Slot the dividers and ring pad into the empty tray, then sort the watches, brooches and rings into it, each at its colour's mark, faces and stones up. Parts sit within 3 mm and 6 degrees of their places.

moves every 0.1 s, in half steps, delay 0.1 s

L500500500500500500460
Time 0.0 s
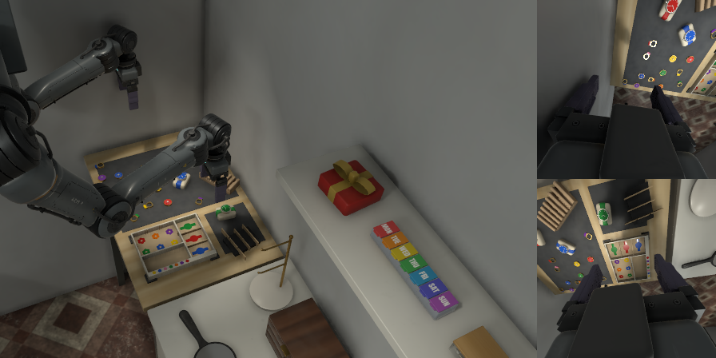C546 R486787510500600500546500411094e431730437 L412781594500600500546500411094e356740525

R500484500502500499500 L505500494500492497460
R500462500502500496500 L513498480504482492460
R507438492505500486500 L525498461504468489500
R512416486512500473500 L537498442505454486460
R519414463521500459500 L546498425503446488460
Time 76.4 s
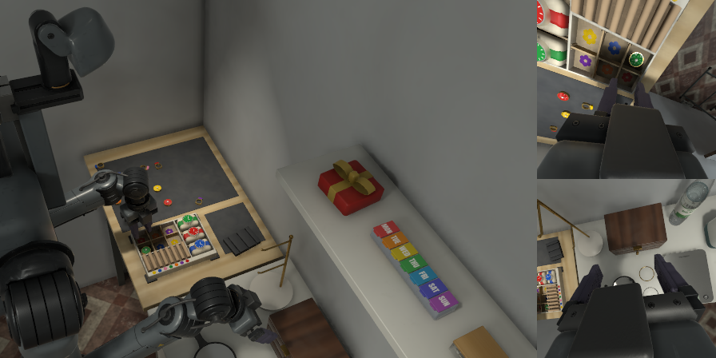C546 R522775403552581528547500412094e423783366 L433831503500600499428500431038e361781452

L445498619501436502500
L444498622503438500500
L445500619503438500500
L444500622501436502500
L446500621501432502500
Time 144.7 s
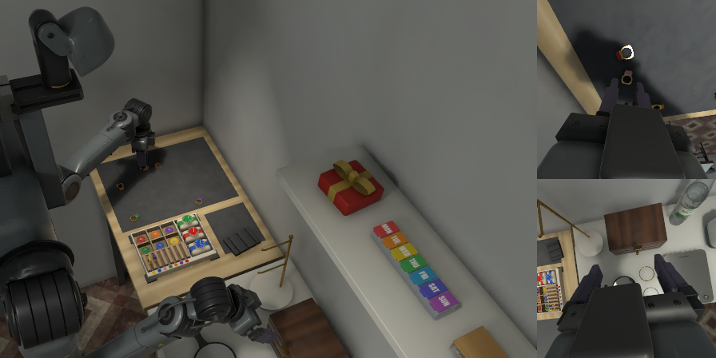C546 R522775403552581528547500412094e423783366 L422835577500600500506500400030e384778496

hold
L500514500
L500528500
L502532499
L502530499502498499500
L500522500
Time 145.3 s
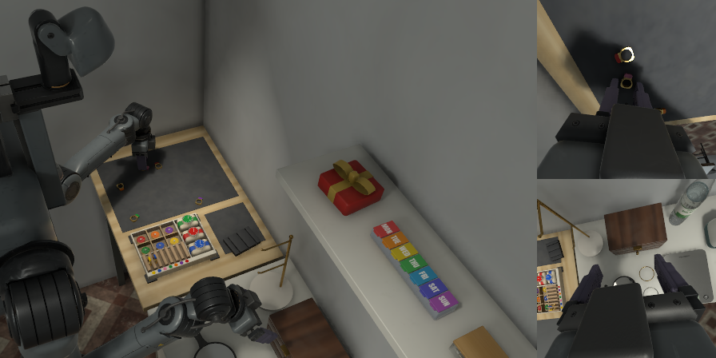C546 R522775403552581528547500412094e423783366 L422840577500600500506500400030e384778496

L499514498500500500489
L500506500
hold
hold
hold
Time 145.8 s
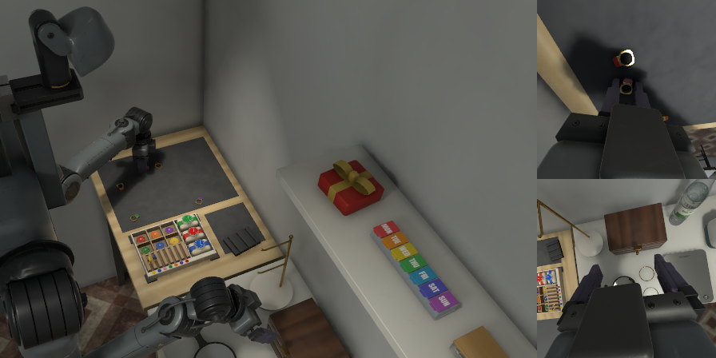C546 R522775403552581528547500412094e423783366 L423843577500600500506500400022e384778496

hold
hold
L500494500
L500488500
L500480500
L500478500
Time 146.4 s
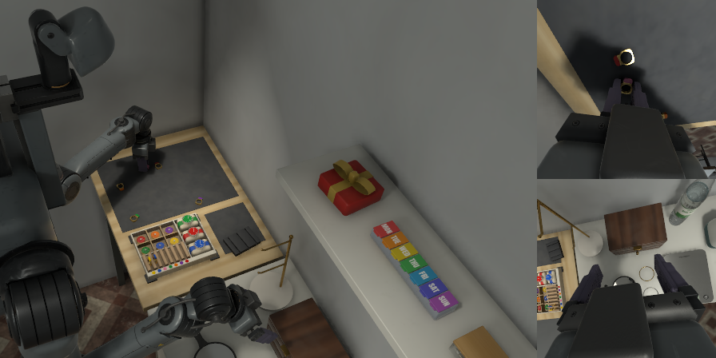C546 R522775403552581528547500412094e423783366 L423841577500600500506500400022e384778496

L500496500
L499518498
L499522498
L498514501500500500508
L500506503
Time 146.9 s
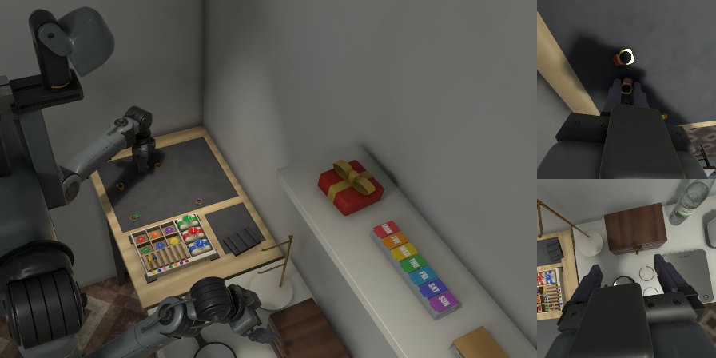C546 R522775403552581528547500412094e423783366 L422843577500600500506500400022e383778496

L501502502
hold
hold
hold
L500488500
L502478499
